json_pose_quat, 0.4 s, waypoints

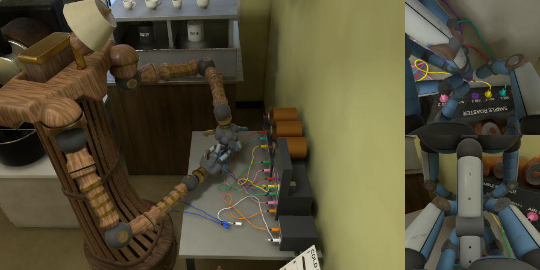R 615 223 131, 41 91 4, 65 -27 -71, 7, tips 0 -16 178, 16 0 178, 0 11 178, -11 0 178. L 626 254 134, 10 21 -97, -91 41 0, 24, tips 0 22 163, 134 0 167, 0 -21 163, -142 0 161. Base. Camera 950 -1029 1328, -27 72 -64, 95 31 -5
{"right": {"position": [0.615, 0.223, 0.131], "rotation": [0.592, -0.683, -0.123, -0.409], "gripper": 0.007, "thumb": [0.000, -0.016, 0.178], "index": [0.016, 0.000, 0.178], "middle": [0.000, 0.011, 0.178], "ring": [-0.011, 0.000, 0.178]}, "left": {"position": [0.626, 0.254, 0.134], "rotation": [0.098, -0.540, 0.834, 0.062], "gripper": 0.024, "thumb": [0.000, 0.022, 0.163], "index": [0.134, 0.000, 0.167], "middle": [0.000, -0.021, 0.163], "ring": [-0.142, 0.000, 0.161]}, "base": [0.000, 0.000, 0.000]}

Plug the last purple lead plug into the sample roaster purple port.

{"right": {"position": [0.617, 0.228, 0.131], "rotation": [0.594, -0.681, -0.124, -0.410], "gripper": 0.000, "thumb": [0.000, -0.001, 0.169], "index": [-0.004, 0.000, 0.166], "middle": [0.000, -0.011, 0.164], "ring": [0.007, 0.000, 0.166]}, "left": {"position": [0.642, 0.301, 0.164], "rotation": [0.094, -0.540, 0.835, 0.059], "gripper": 0.023, "index": [0.156, 0.000, 0.147], "ring": [-0.146, 0.000, 0.158]}, "base": [0.001, 0.000, 0.001]}
